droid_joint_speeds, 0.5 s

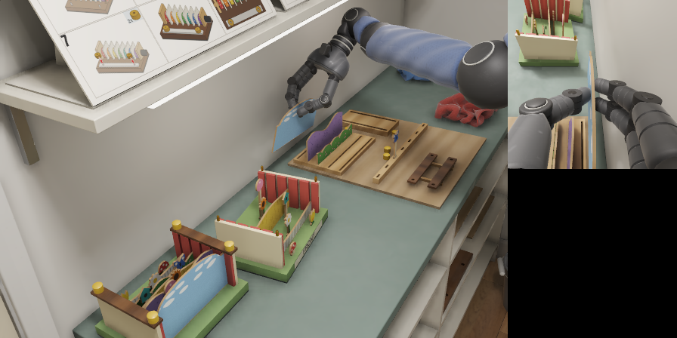R joints 53 6 94 80 -25 -107 -13, 762 -755 1001, 69 34 -64, 60 -77 23, 0, tips 0 -12 176, 15 9 178, -15 10 178. Torso joints 943. Base. Camera 1069 466 1595, -12 -84 -52, -98 19 -7

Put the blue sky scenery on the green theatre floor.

[0.14, -0.32, -0.02, 0.20, -0.10, 0.11, 0.07, 1.00, 0.000, 0.000, 0.000, 0.000, 0.000, 0.000, 0.000, 0.000, 0.000, 0.001, 0.000, 0.000, 0.000]
